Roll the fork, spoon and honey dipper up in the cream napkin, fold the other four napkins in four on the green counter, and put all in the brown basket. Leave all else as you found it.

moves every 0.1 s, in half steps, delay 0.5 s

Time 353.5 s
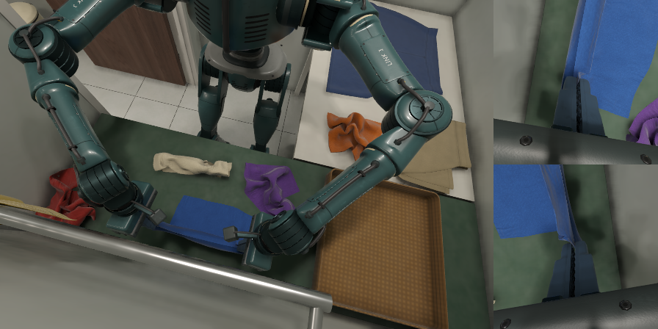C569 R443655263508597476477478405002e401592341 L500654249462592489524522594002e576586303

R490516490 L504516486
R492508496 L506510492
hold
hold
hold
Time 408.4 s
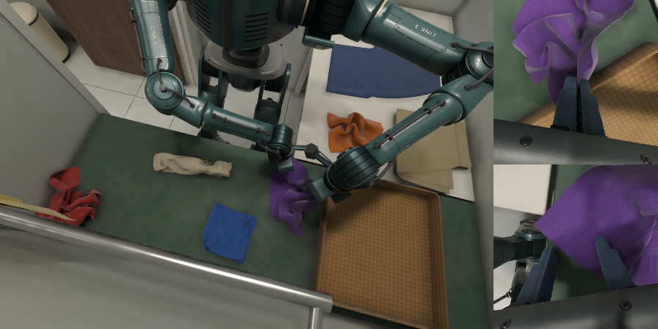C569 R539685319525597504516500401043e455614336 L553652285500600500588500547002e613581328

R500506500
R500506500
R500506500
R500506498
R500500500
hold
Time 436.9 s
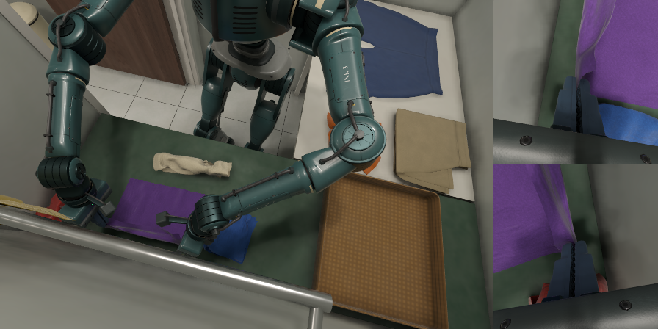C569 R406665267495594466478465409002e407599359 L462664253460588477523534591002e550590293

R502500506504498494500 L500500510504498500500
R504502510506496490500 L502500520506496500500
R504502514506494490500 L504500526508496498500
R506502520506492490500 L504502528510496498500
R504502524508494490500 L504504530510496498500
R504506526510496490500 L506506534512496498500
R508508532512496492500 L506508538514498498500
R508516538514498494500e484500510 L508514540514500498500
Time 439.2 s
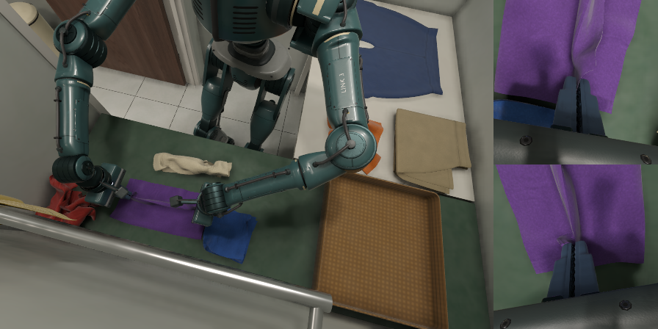C569 R411684291514599497480499402002e403608365 L467683280466594506520501598002e551599294

hold
R498492496 L500492496
R496482492498498500500 L498482492498498498500
R496470484496496502500 L498472488
R496464480496496502500 L496464484496498500500
R496460474494498502500 L496460478494498502500
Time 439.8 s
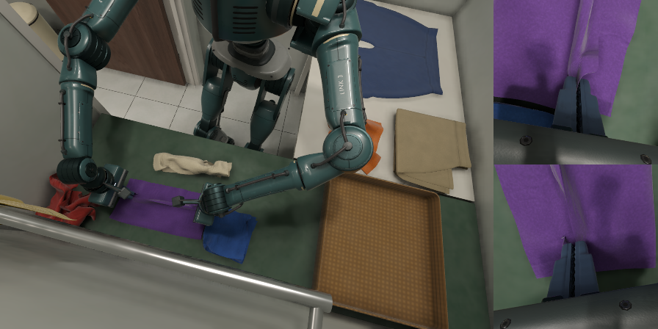C569 R411685291514599497480500402002e404608364 L467684280466594507520500598002e551600294

R496462472494498502500 L496464476492498502500
R496464470492498502500 L494464470492498500500
R494466466492500500500 L492466466492500500500e492476496
R492472462492500500500 L490470460492500502500
R492474458490500502500 L490476458490500502500
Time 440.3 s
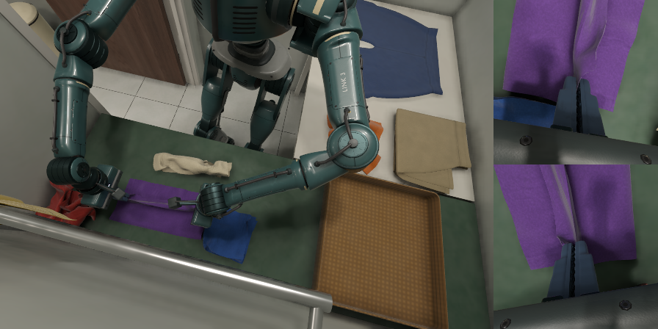C569 R410677287513599494482496402002e404605363 L466677276466594503518503598002e552596293

R494478460490500502500 L494482460490500502500
R494486464492500502500 L494486466492500502500
R496492474494500502500e572486467 L494490476
R500502498500500502500e514496492 L500502498500500500500
R500514520506500500500 L504514522506500498500
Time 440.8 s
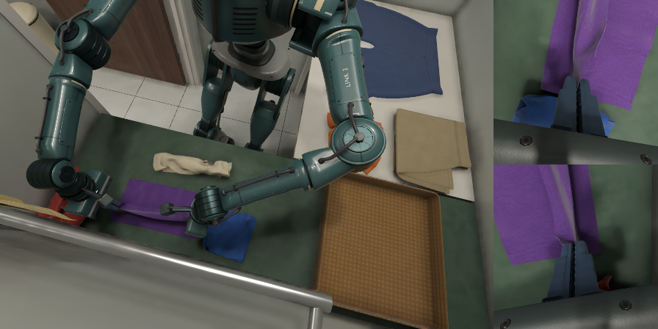C569 R408669277512598486483488402002e410601358 L464668267465594495517512598002e551591293

R504528536510502498500 L506526536510500498500
R508532538510500498500 L508532538510500498500
R508534538512500498500 L510536536510500498500
R506536532510500498500 L508536532510500498500
R504538526510500498500 L506538526510500498500
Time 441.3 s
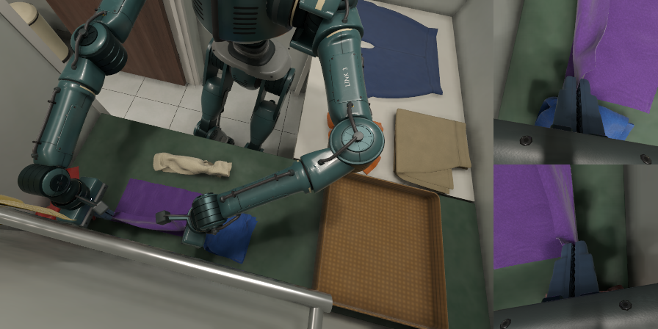C569 R408668274511598485483487402002e417599354 L464667264465593494517513598002e550592293

R502540522508500498500 L504538522508500498500
R504536514506500498500 L502536516506500500500
R502532512 L502530512504500500500
R502524508502500500500 L500522508
R498516506502500500500 L500516504502500500500e492502500
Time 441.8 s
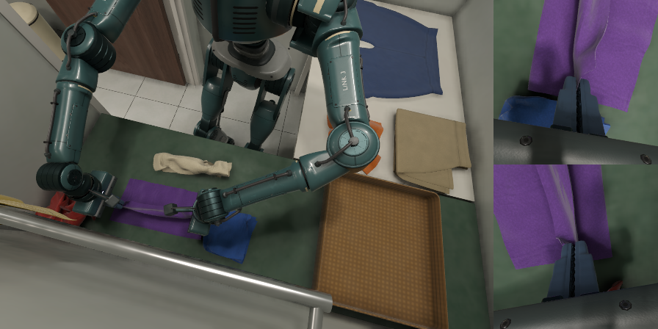C569 R409678283513599494483496402002e411604358 L466677273466594503518504598002e550597293

Le496500500
L500502500
hold
hold
hold
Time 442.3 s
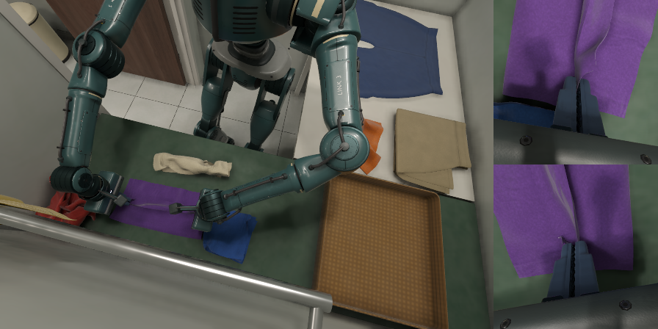C569 R410685286514599498483500402002e415608358 L466684276467594506518500598002e549600294

R500492498500500502500 L500490496498500500500
R500482496498502506500 L500478492
R498470494496502510500 L498466488496502500500
R498460490496504510500 L496460486494504500500
R498456486496504510500 L496458482492504502500
R498458484494502508500 L496458480492502502500
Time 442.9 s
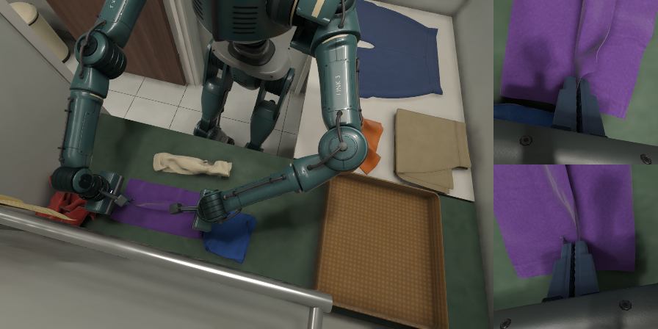C569 R410685286514599498483500402002e414608358 L466684276467594506518500598002e549600294

R494458478492500504500 L496458476492500502500e502472496
R494460472490500502500e500474494 L494460472490500502500
R494462468490500502500 L494462468488500502500
R494466466490500502500 L492466466488500502500
R492470462486500502500 L492470464488500502500
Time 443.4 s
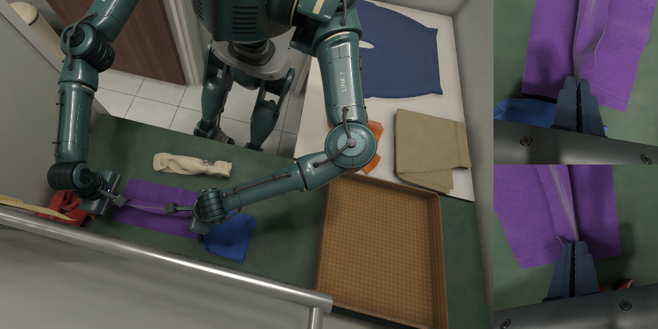C569 R410676283505600494480495402002e408603360 L466675272466594502520505598002e551595293

R490474460484500504500 L490474460484500504500
R490486460482500504500 L490486460482500504500
R492498460482500504500 L492502462484500504500
R492518464484500504500 L492520464484500502500
R494530468486500502500 L494532468486500502500
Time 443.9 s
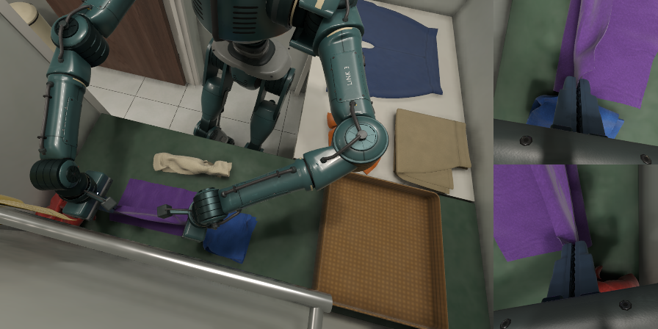C569 R408666275502599484481485403002e410598357 L464664264464593492520516597002e551589293

R498528482494498498500 L496526484
R500516498500498494500 L502514500500500500500
R506508514504498492500e478504508 L506506518506498500500
R506504528508498492500 L508502530510498498500
R506504536510496492500 L508502536512500498500
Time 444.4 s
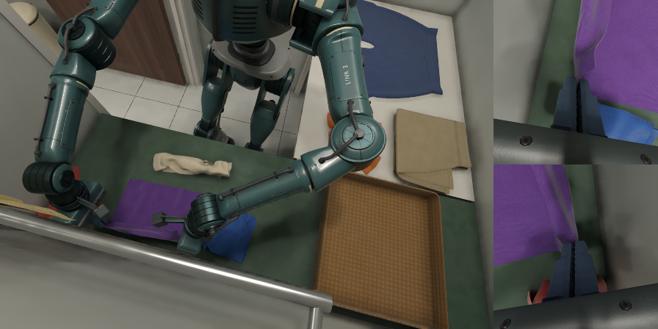C569 R405665265499595469481470406002e418599354 L461664254461590478519531593002e548591293

R510502540512498490500 L508502540512500498500e510492500
R512510544514498492500 L510510544514500496500e506494500
R510520546516498494500 L510518544516500496500
R508528546516500496500 L510528546518500496500
R508530540516500498500 L508532540516500498500
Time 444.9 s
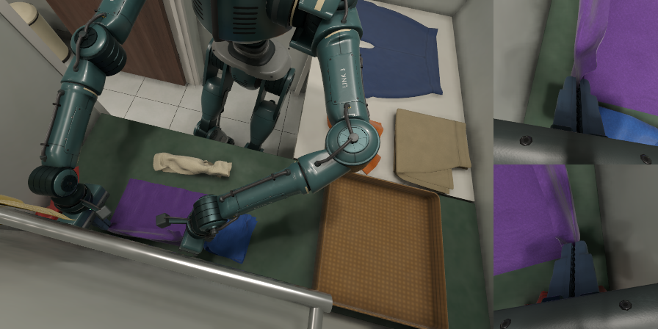C569 R406669267505596472482473405002e413600356 L462667257462591481518527594002e550592293

R506534534516500498500 L506534534514500498500
R506538528514500496500 L506538530514500496500
R504540524512500496500 L504538524514500498500
R502536518510500498500 L504536518510500498500
R504530514508500500500 L504530514506500498500
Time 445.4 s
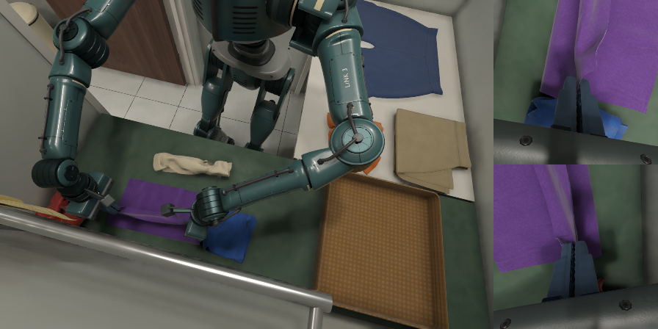C569 R409673279511598485481487403002e406603361 L465672268465593494519513597002e551594293

R502522508504500500500 L502522510504500500500
R500514504502500500500 L500514504
hold
L500502500
hold
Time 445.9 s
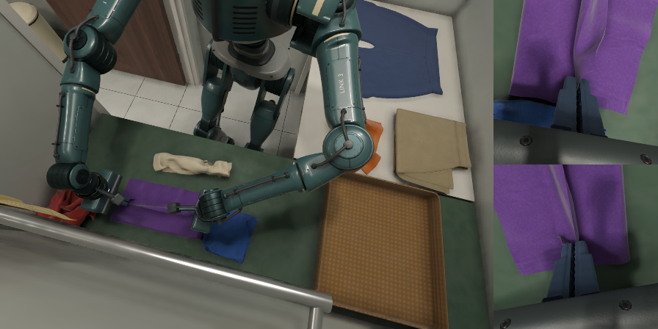C569 R410683286513599496481499402002e411607359 L466682275467594505519502598002e550600294

hold
R498500500500500500508 L502502500502500498508
hold
L500500500500500500500
R502500500
R502500500500500500521 L500498500500500500520
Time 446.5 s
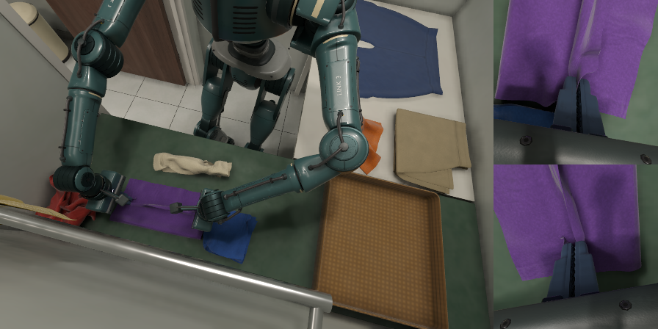C569 R410686287514599498481500402002e413608359 L466684276466594506519501598002e550601294

R500500502
R500498502500500500526 L500498502500500500525
R502496504 L500496504
R502494504500500500510 L502494504500500500509e504486498
R500486506 L506486504
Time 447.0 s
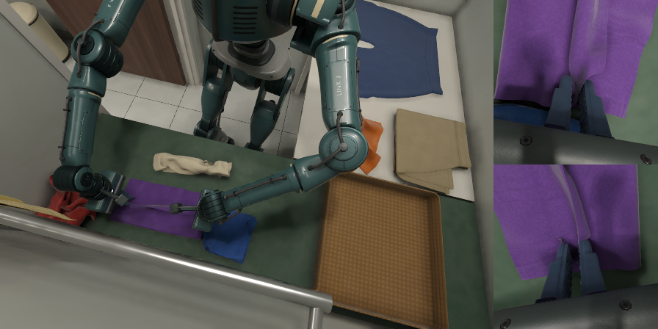C569 R410686287514599498481500402019e413608359 L466684276467594507519500598019e549601294

R498476506 L508474504
R498468508 L508468504
R500466508500502500500 L506466502498502498500
R500466508500510500500 L504466500496510496500
R504468508500518500500 L502468498492520492500
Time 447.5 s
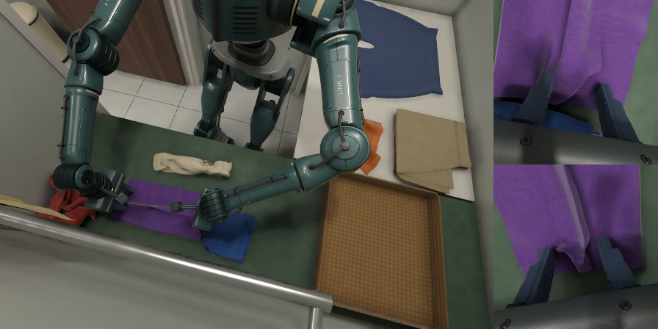C569 R411684288514599497481500402047e409608361 L467683277467594507519500598046e550599294

R506470510500522500500 L502472494492524488500
R508470510500522498500 L500472492492524488500
R508472510500522498500e476480514 L498472490492524490500
R510476510502520500500 L498476488492522490500
R510482508502514500500 L498482490492516492500
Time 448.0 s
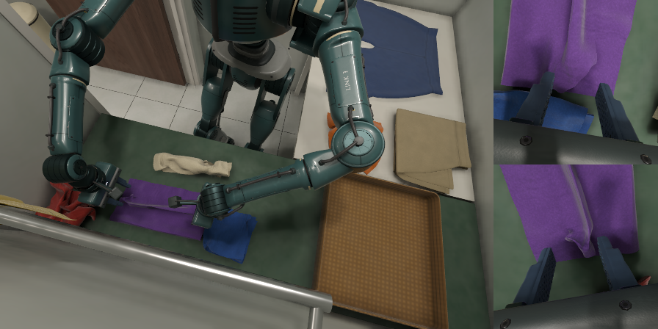C569 R411675290513599496474500403047e401604365 L469674277470595506526502596046e552594293

R508488506500510500500 L498486490494512494500
R504490502 L500492494
R500496500500502500500
R500500500
hold
